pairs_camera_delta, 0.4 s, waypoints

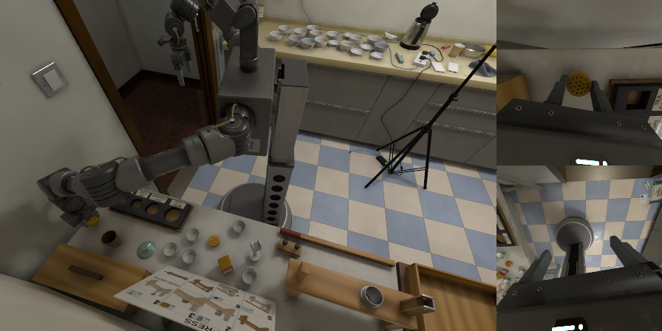R -285 -409 1022, -1 63 78, 10 -77 63, 110. L -653 225 932, -16 55 82, 51 -66 55, 43. Base. Camera 924, 1 -63 -78

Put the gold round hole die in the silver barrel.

R: position x=+1 y=+0 z=+0 rotation rx=+0.0 ry=-0.1 rz=+0.1 | L: position x=+83 y=-100 z=-107 rotation rx=+3.1 ry=+5.5 rz=+12.3 grip=-10 | base forward=+0 left=+0 turn_left=+0.0
